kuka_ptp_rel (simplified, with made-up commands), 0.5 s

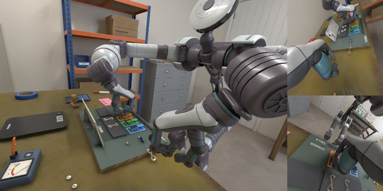R joints 126 31 -102 94 -56 92 67, 636 -64 38, 0 0 -100, -99 12 0, 0, tips 24 47 133, 27 67 136, 9 55 79. L joints 136 73 -106 107 112 -52 -36, 694 339 106, 0 0 -100, -50 87 0, 3, tips 24 -42 133, 27 -76 136, 9 -54 93. Torso joints 289. Base. Camera 918 527 357, -53 -79 -31, -84 53 9

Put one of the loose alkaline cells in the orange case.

R: PTP_REL {A1 -0.25, A2 -0.09, A3 -0.06, A4 0.07, A5 -0.34, A6 -0.56, A7 0.32}
L: PTP_REL {A1 -0.02, A2 -0.05, A3 -0.01, A4 -0.05, A5 0.01, A6 0.00, A7 0.00}
L: GRIP(3.0)
